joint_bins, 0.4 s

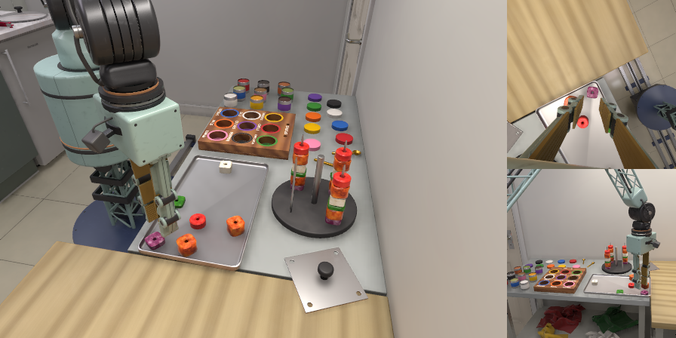R joints 50 42 106 0 32 -104, 517 -572 925, 0 0 -100, -81 58 0, 42. Torso joints 153. Camera 768 -981 1365, -14 79 -59, 98 18 1

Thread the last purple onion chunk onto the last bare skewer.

128 135 129 129 120 129 54 128
